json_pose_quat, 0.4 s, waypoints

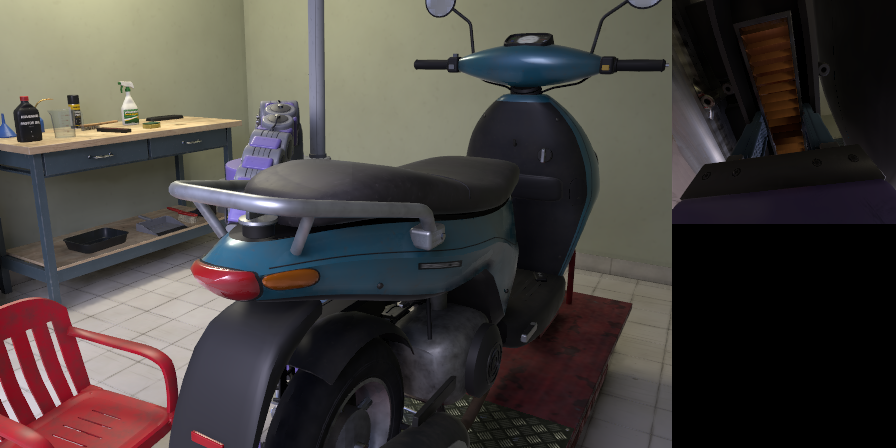R 784 3 772, 73 69 0, 1 -1 100, 49. Base. Camera 1909 -269 1306, -94 23 -27, 24 97 0
{"arm": {"position": [0.784, 0.003, 0.772], "rotation": [0.278, 0.283, 0.648, 0.651], "gripper": 0.049}, "base": [0.000, 0.000, 0.000]}

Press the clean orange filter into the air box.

{"arm": {"position": [0.792, 0.009, 0.772], "rotation": [0.278, 0.282, 0.649, 0.650], "gripper": 0.040}}
